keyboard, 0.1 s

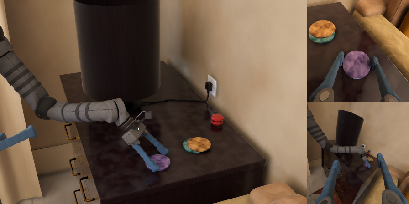R -389 566 889, 51 9 85, 79 -43 -43, 124. L 12 844 1152, 66 71 -24, -34 0 -94, 93. Camera 866, -1 46 89, 100 1 0

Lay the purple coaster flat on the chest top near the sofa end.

L> a8 r6 s4 x10
